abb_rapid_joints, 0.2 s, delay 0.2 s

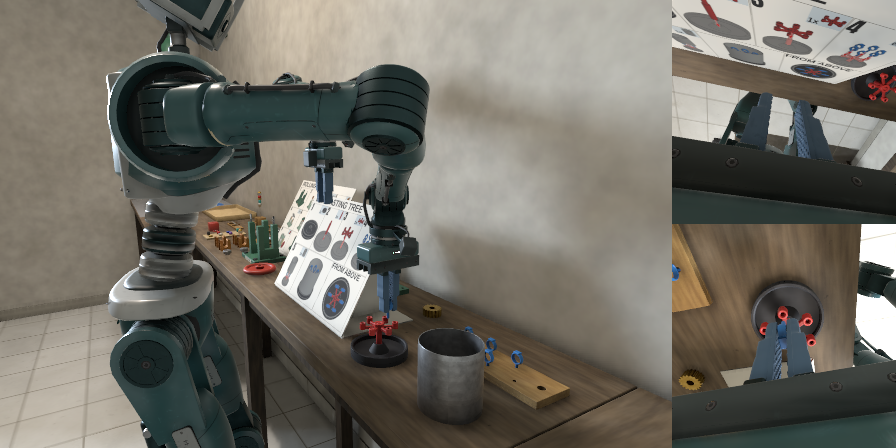R joints 91 36 -117 111 -99 65 -33, 388 -137 115, 0 0 -100, -94 -34 0, 8. L joints 118 44 -111 133 -76 76 -78, 315 140 287, 1 0 -100, 30 -95 1, 25. Torso joints 484. Base. Camera 158 -902 425, 17 97 -19, 98 -18 -2
T_ROB_R: MoveAbsJ [90.9,35.9,-117.4,111.4,-99.4,64.9,-32.6], vmax, fine, tool0;
T_ROB_R: g_MoveTo 7.7;
T_ROB_L: MoveAbsJ [117.5,43.7,-110.8,133.0,-76.5,75.8,-78.4], vmax, fine, tool0;
T_ROB_L: g_MoveTo 25.0;
Set_torso [484.0];
Set_base [0.0,0.0,0.0];

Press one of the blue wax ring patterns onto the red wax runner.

T_ROB_R: MoveAbsJ [87.2,34.0,-119.9,107.7,-102.8,61.0,-32.7], vmax, fine, tool0;
T_ROB_R: g_MoveTo 0.3;
T_ROB_L: MoveAbsJ [117.2,43.6,-111.0,132.9,-76.8,75.6,-78.3], vmax, fine, tool0;
Set_torso [485.9];
Set_base [0.1,0.1,0.0];
